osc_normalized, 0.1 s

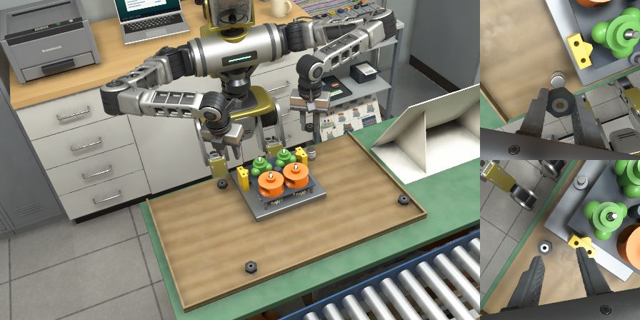R 408 -124 160, -19 15 -97, 60 80 1, 40. L 373 141 154, 0 0 -100, -53 -85 0, 29. Base. Camera 1457 -288 1065, -74 14 -66, 26 96 -9

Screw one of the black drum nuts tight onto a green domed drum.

[-0.023, -0.034, -0.057, -0.025, -0.056, 0.250, 0.26, 0.060, -0.140, 0.028, 0.006, -0.002, 0.239, 0.68, 0.000, 0.000, 0.000]
